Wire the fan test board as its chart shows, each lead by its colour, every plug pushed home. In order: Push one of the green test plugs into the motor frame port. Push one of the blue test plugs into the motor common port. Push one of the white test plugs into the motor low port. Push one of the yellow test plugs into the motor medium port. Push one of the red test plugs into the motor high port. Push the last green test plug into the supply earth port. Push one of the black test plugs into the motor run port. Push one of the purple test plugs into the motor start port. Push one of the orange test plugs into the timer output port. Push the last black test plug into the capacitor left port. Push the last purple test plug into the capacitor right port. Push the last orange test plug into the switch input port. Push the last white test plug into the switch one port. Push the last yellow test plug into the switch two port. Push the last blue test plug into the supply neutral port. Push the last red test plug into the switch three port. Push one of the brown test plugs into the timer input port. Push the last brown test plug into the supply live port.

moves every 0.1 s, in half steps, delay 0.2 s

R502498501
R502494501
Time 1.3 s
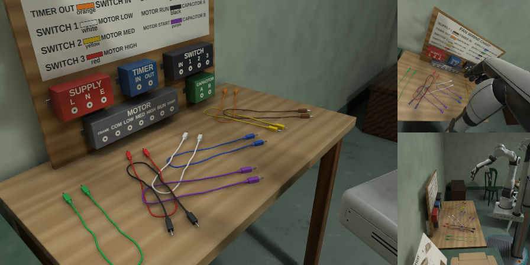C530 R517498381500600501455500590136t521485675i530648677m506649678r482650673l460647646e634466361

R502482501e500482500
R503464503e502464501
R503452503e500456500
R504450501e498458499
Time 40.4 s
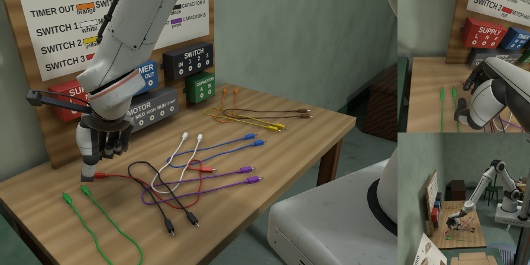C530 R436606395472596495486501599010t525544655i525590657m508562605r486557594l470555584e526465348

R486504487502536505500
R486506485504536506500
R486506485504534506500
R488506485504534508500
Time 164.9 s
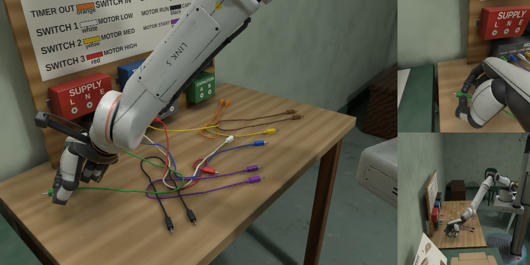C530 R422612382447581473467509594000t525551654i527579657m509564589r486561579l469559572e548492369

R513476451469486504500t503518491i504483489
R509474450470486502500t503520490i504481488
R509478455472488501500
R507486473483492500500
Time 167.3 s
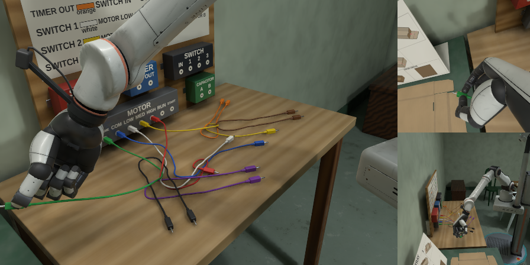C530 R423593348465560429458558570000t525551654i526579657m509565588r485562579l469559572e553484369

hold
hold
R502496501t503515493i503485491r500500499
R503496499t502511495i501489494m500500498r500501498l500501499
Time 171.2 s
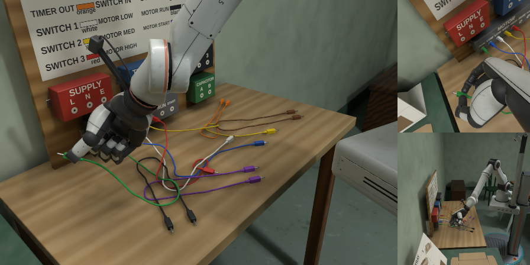C530 R437592388429562466492540591000t525551654i527579657m509564589r486561579l469560572e560467377

R534478550515534488500
R528476548513534487500
R524476548513532486500
R519474549514532484500
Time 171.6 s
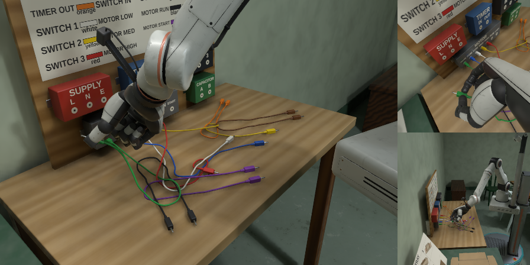C530 R444589400428568488514531594000t525551654i527579657m509564589r486561579l469560572e562465375

R514472551512534483500
R508472551510534482500
R503472554510532482500
R499474557510532482500
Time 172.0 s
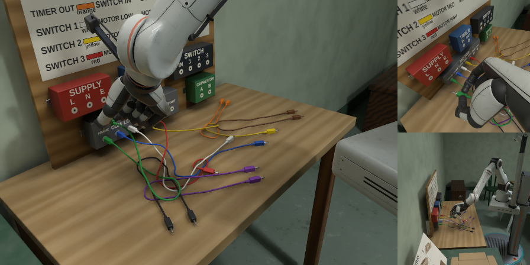C530 R448584413436576512540519590000t525551654i527579657m509564589r486561579l469560572e559468375

R499474557510532482500
R498474554510530484500
R500476549509526486500
R495492539506518489500
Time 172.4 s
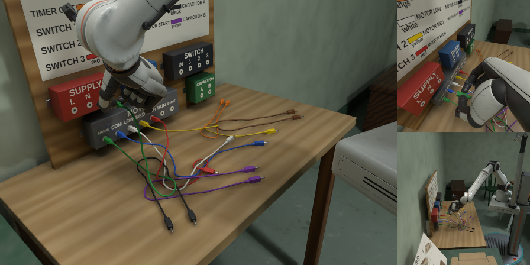C530 R449579426452582531562506578000t525551654i527579657m509564589r486561579l469560572e551475377

R486522527503508497500
R483540519
R485540514
R490528509
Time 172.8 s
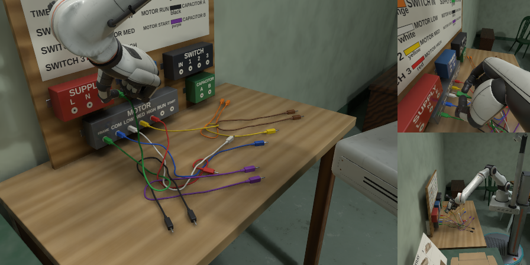C530 R448581434462584538570500571000t525551654i527579657m509564589r486561579l469560572e544484379

R494518504
R497510501t502518491i503482489
Rt502514494i502486492m500501499r499501499l500500499
Rt501510496i501490495m500501498r499501498l500501499
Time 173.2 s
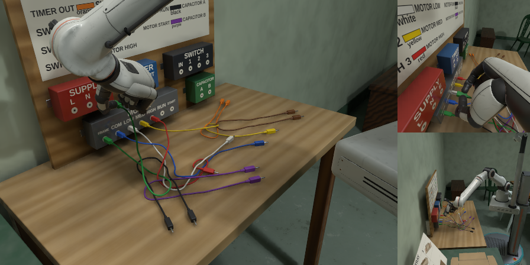C530 R446587436461584538570500571000t525551654i527579657m509564589r486561579l469560572e542488380

Rt501508496i501491495r500501499
Rm500499500l501500501
Rr500500501
R498496506497498497500
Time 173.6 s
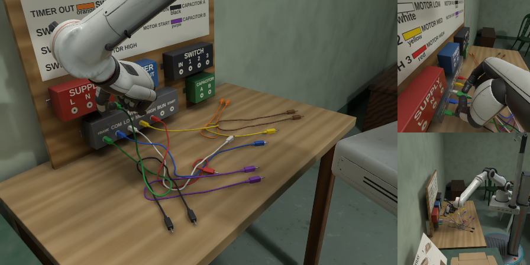C530 R445587436461584538570500571000t525551654i526579657m509565587r486562578l468560571e542488380

R487492514491496489500
R481490519489496488500
R484494516
R490498509498500499500t502511495i502489494m500500501
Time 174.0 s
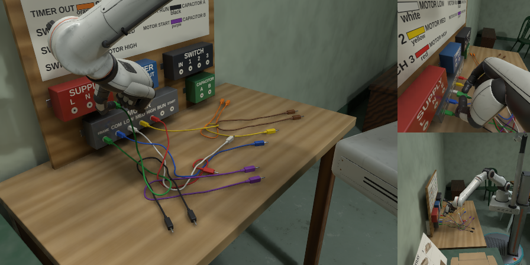C530 R443586438466588534569499573000t525551654i526579657m509564588r486562579l468560572e540491382

R493498508t502510496i502490495
R493496508t502509496i502491495
R493496508t501509496
R496498505
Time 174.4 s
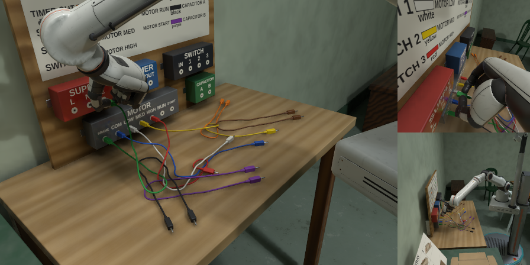C530 R441586440467588533569499572000t525551654i526579657m509564589r486562579l468560572e538494383

R501500503
R501502503t502511495i502489494r500499500
R503502503t502510496i502490495
R503500503t501509496i501491495
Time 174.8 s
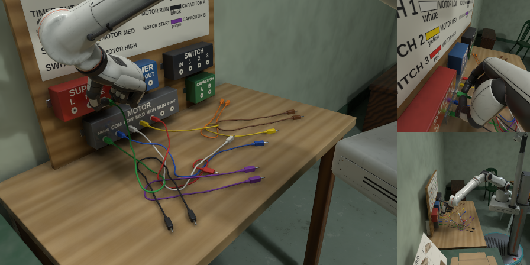C530 R440587441466588533569499573000t525551654i526579657m509564589r486562579l468560572e538495384

hold
R500498500
R497494501
Rt502510496i502490495
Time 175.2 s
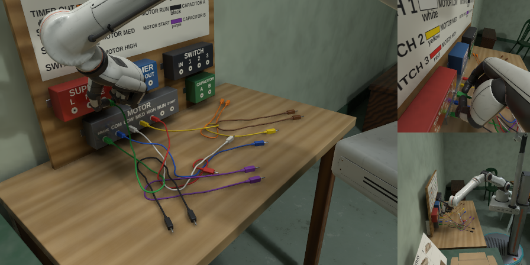C530 R440587442466588533569499573000t525551654i526579656m509564589r486561579l468560572e538495384

R500496500t502512495i502488494
Rt503514494i503486492
Rt502516493i503484491
Rt503518491i504483489
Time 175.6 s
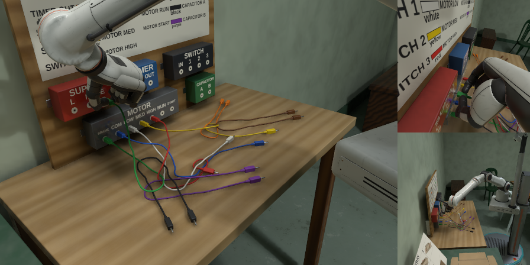C530 R439587442466588533569499573000t525551654i526579657m509564589r486561579l468560572e538495384

R499496502t503520490i504481488
R497496501
R495496502
R493496502
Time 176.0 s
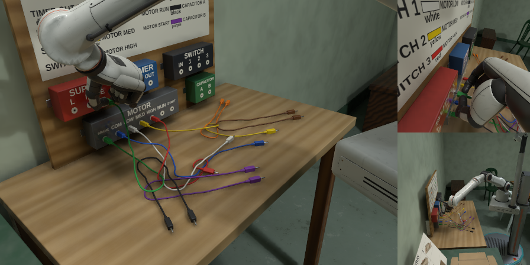C530 R439586442466588533569499572000t525551654i526579657m509564589r486561579l468560572e538496384

R491496501
R491494501
R491496501
R489496502
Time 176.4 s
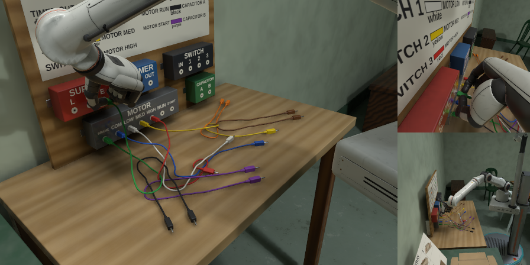C530 R438586442467588533569499572000t525552654i526579657m509564589r486561579l468560572e537497384

R488496504
R487496506
R489496507
R489496507
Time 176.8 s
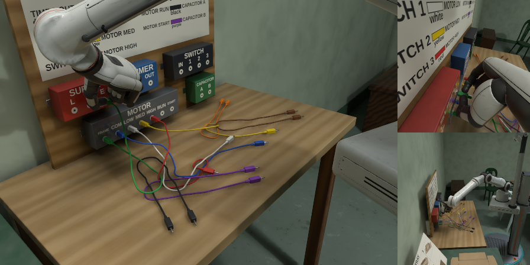C530 R437586442466588534569499572000t523553654i526580657m509564589r486561579l468560572e536499384

R487496508
R486496510
R487496508
hold
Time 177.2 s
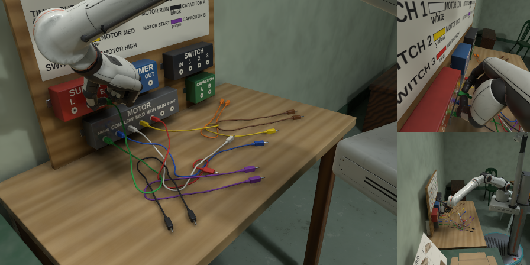C530 R437586443466588534569499572000t523553653i526581657m509564589r486561579l468560572e536499385

hold
R496496505t503514493i503483491
R502496505t501505498i501494497
R502496505t500499500i499500500
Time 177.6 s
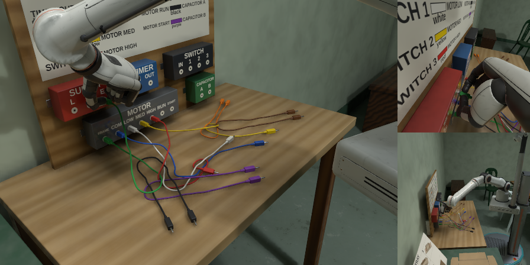C530 R437586443466588534569499572000t523553653i527580657m509564589r486561579l468560572e536499385

Ri499502500
Rt501498500i500502500
Rt500498500i500502500
Rt500494501i499506500m500499503r500499502l500499502
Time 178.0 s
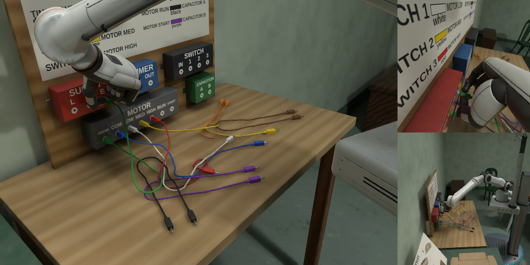C530 R437586444466588533569499572001t523551654i526583657m509564589r486561579l468560572e536498385

Rt501493500i499506499m500499508l501496504
R506490496t501496500m500497510r500497508l502496506
R509484493t501499501m500499510r500498505l501500506
R517476487t501500501m499500508r500496506l501500504
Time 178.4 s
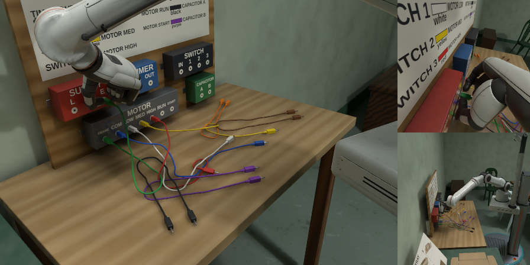C530 R437585444466588533569499573009t523544654i525589656m509561598r486558585l469556577e537498385

R524474481r500498505l500500502
R527472478m500501503l500500502
R526476479r500500503l500500502
R517486487r500501502l501500502
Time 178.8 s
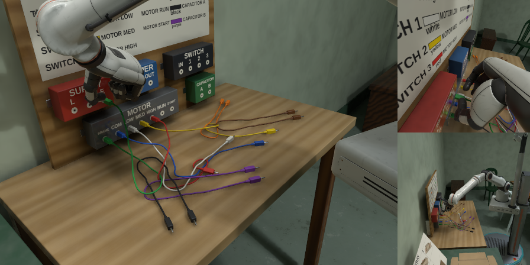C530 R441581440466588533569499573010t524544655i525589656m509562604r486556591l469556581e540491383

Rr500501502l501500502
Rr500501502l501500502
Rl500499502
R502498501
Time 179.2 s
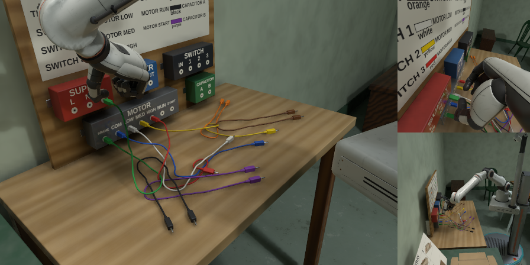C530 R443579439466588533569499573010t524544655i525589656m509562605r486557593l470556583e541488382

R496504505
R490514511498500499500l501500500
R487520514
R488520515498502499500
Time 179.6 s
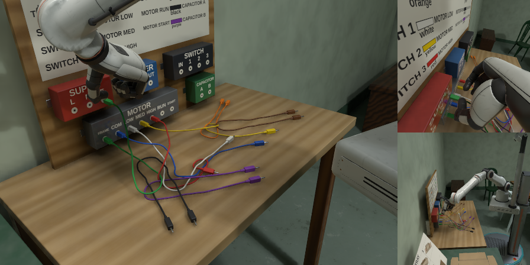C530 R441581440467588533569499572010t524544655i525589656m509562605r486557594l469555585e540491383

R492518510
R496516505500500500500
R499512502
R502504501
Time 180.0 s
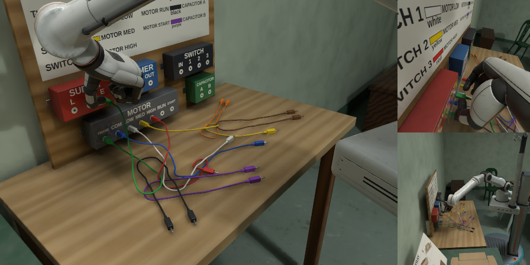C530 R439586442468589532570499572010t524544655i525589656m509562605r486557594l470556584e537497384

R503500499
hold
R503498499
hold
hold
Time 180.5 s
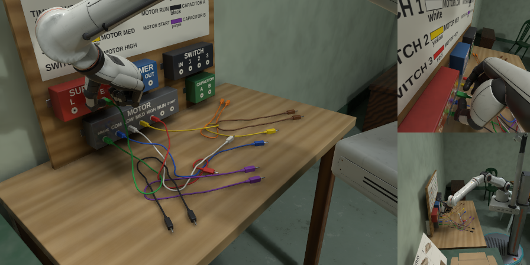C530 R439587442468589532569499572010t524544655i525589656m509562605r486557594l470556584e537497385

hold
Rt500505500i500495500
hold
Ri500495500
Rt500502500i501495500
Rt500502500i501495500
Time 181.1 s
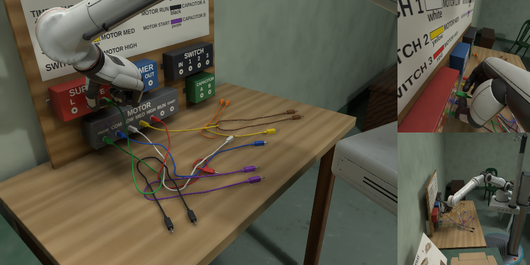C530 R439587442468589532569499572003t524549655i525585657m509562605r486557594l470556584e537497385

Rt500503500i501495500
Rt500499500i500499500
Rt501506496i501493496m500500498r500500498l500500499
R503498499t502515492i502486491m500499495r500500496l500500496
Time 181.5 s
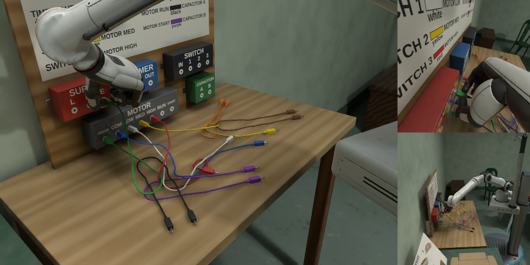C530 R439587442468589532569499572000t524550655i526581657m509562605r486557594l470556584e537497385

Rt503520489i504481488r500500496l501500496
Ri504482489m500500495r500500496l501501496
Rt502520490i504481489m500500495r500500496l501501496
Rm500500496r500500496
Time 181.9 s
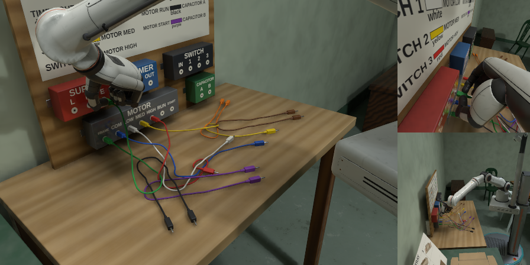C530 R439587442468589532569499572000t525551654i526579656m509561600r486557589l470556580e537497385

Rm500500496r500501496l500501497
Rm500500496r500501496l500501497
Rm500500496r499501496l500501497
Rm500501496r499501497l500501497
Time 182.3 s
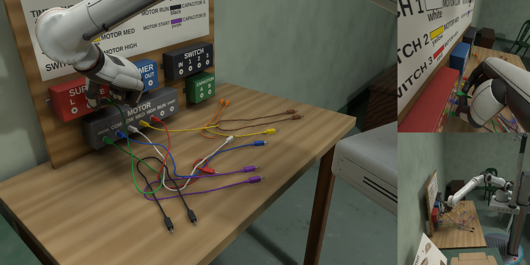C530 R439587442468589532569499572000t525552654i526579656m509562594r486557584l470557576e537497385

hold
R500496500m500502498r500502498l500501498
R497496501
R495496502
